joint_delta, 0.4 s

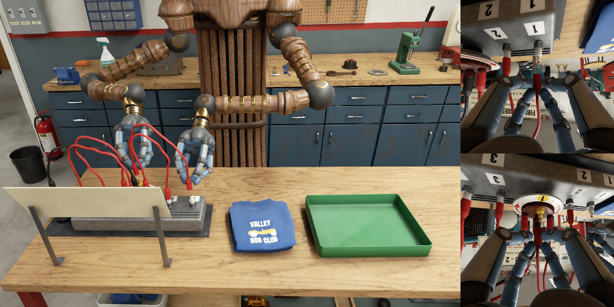R joints 79 68 -94 130 31 -59 3, 740 -320 209, 81 13 -58, 28 77 57, 22, tips 0 -26 179, 26 0 179, 7 15 177, -10 -7 175. L joints 18 74 -96 108 17 -81 40, 785 -128 179, 81 -16 -56, -26 76 -59, 18, tips 0 25 178, 25 0 179, 7 -12 175, -12 7 175. Torso joints 358. Base. Camera 1666 50 787, -86 -4 -51, -3 100 -3

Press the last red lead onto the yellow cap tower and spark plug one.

R497499500500498498501485t500500500i500500500m491484491r513510492 L503499499502498500500485t500500500i500500500m491515491r515491491 B500500500
